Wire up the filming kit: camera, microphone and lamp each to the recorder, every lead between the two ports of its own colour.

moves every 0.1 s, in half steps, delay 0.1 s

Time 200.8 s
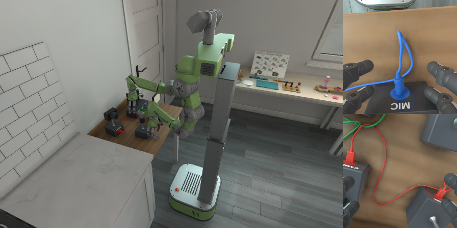C537 R421734581496600495496495400111t518436647i518564647m482563647r482437647e500684579 L464764539495600502456500410066t518541647i518459647m482459646r482541647e522707483

L531440491498498496500
L541438491494498491500
L543444492493500489500
L534460495495502490500
L523478498496500491500
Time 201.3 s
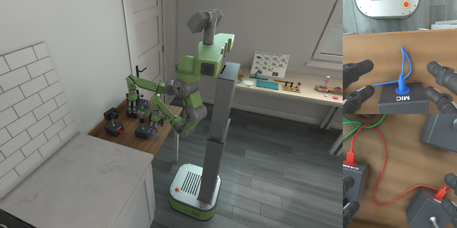C537 R421733581496600495496495400111t518436647i518564647m482563647r482437647e500684579 L472750537500600499456500410066t518541647i518459647m482459646r482541647e523704482

L513490499
L504496498498500499500
L503500499
hold
hold
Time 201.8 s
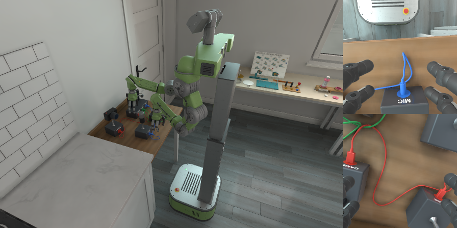C537 R421734581496600495496495400111t518436647i518564647m482563647r482437647e500684579 L475747537504600498456500410066t518541647i518459647m482459646r482541647e523702482

hold
hold
hold
hold
hold
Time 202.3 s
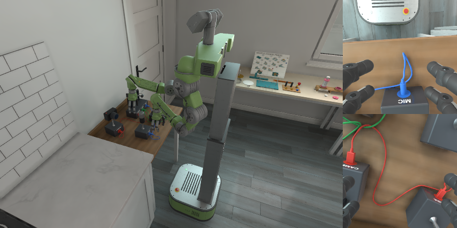C537 R421734581496600495496495400111t518436647i518564647m482563647r482437647e500684579 L475747537504600498456500410066t518541647i518459647m482459646r482541647e523702482

hold
hold
hold
hold
hold
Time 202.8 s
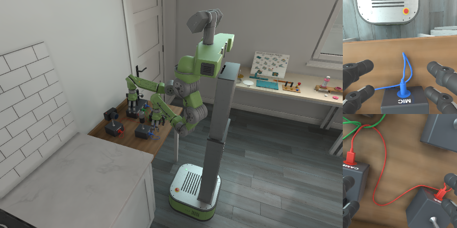C537 R421734581496600495496495400111t518436647i518564647m482563647r482437647e500684579 L475747537504600498456500410066t518541647i518459647m482459646r482541647e523702482

done
